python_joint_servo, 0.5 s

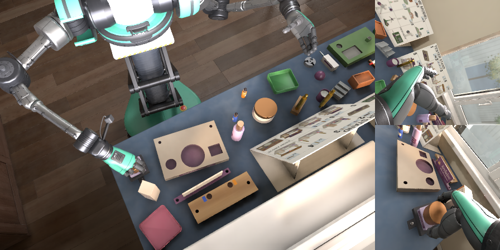R joints 104 55 -108 95 101 -41 -16, 564 -177 67, -1 -1 -100, 64 77 -1, 69, tips 15 5 125, 24 89 126, 6 89 126, -10 40 66, -21 39 59. L joints -15 31 66 115 101 -56 65, 395 521 297, 72 -68 16, -69 -66 29, 96, tips 15 12 123, 21 -106 124, 4 -106 125, -13 -107 122, -28 -104 102. Torso joints 218. Base. Camera 902 -12 1026, -40 8 -91, 30 95 -5
right.servo_j([1.811, 0.961, -1.880, 1.659, 1.768, -0.710, -0.279])
right.gripper.move(0.069)
right.move_thumb(0.015, 0.005, 0.125)
right.move_index(0.024, 0.089, 0.126)
right.move_middle(0.006, 0.089, 0.126)
right.move_ring(-0.010, 0.040, 0.066)
right.move_little(-0.021, 0.039, 0.059)
left.servo_j([-0.263, 0.534, 1.153, 2.012, 1.766, -0.984, 1.134])
left.gripper.move(0.096)
left.move_thumb(0.015, 0.012, 0.123)
left.move_index(0.021, -0.106, 0.124)
left.move_middle(0.004, -0.106, 0.125)
left.move_ring(-0.013, -0.107, 0.122)
left.move_little(-0.028, -0.104, 0.102)
torso.move(0.218)
base.move(0.000, 0.000, 0.000)

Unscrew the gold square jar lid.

right.servo_j([1.937, 0.910, -2.028, 1.884, 1.002, -0.885, 1.124])
right.gripper.move(0.070)
right.move_little(-0.022, 0.039, 0.059)
left.servo_j([-0.263, 0.534, 1.152, 2.012, 1.765, -0.983, 1.134])
